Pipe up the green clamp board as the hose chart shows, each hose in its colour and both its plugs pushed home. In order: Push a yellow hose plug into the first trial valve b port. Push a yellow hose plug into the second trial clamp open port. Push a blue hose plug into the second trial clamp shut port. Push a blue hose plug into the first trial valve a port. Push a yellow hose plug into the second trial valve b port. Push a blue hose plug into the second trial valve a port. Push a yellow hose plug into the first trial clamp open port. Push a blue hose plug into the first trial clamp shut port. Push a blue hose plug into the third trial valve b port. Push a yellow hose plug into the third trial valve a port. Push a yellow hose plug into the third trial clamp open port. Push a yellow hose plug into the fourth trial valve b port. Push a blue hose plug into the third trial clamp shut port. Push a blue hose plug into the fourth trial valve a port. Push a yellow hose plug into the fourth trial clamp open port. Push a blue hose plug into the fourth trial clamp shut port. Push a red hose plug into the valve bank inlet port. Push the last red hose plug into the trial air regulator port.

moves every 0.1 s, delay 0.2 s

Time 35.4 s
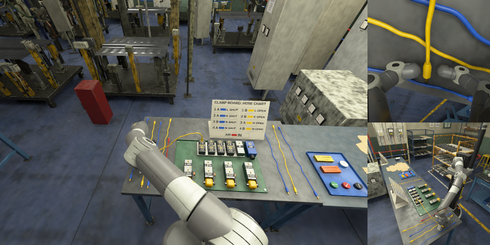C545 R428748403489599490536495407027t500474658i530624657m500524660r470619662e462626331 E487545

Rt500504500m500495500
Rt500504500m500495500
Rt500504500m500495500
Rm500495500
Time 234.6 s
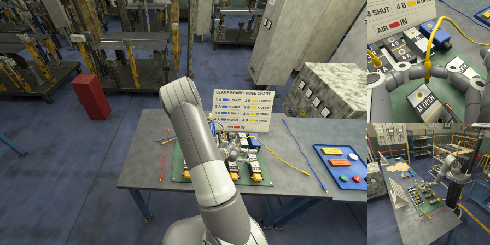C545 R579698387565547560571491430004t500484657i530595676m500511660r470598675e498575341 E487545

R499503500
hold
R501500500
hold
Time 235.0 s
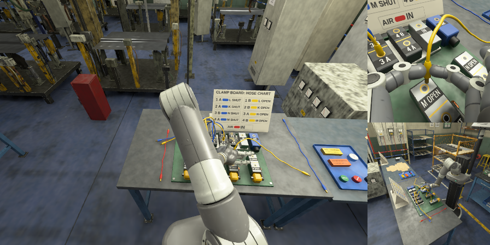C545 R578702387563547562573491432004t500484657i530595676m500511660r470598675e497577342 E487545

hold
hold
R495502497m500472480r500499500
R491505495t500516490m500474483
R494507497t500515491m500476484r500499500
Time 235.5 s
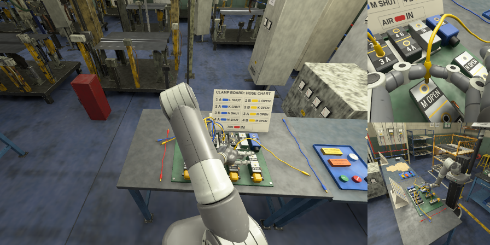C545 R578702387563547561573491432004t500484657i530595676m500511660r470598675e496578342 E487545

R500507500m500477485r500498501
R503506501t500514492m500478486
R502504500m500479487
Rt500513492
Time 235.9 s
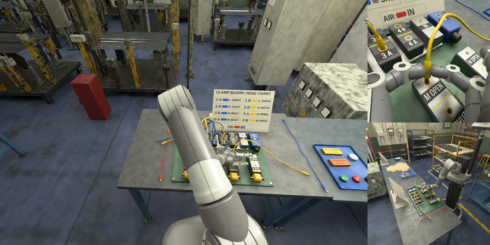C545 R576705386563547561573491432004t500484658i530595676m500511660r470596676e495581343 E487545

hold
hold
Rm500480488
hold
